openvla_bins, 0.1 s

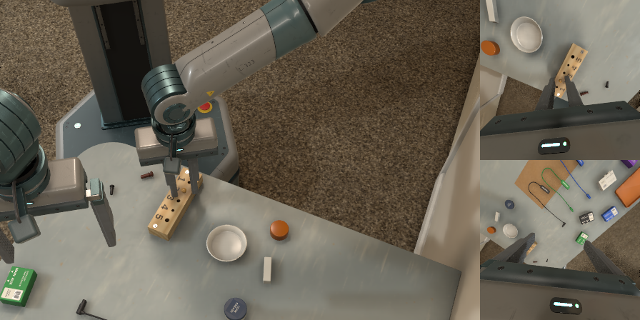R -250 116 811, 0 56 83, -98 15 -10, 128. L -103 50 1079, 0 56 83, -98 15 -10, 26. Camera 956, 0 -57 -82

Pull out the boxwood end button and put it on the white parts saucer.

128 128 128 128 128 128 255 128 128 128 128 128 128 0
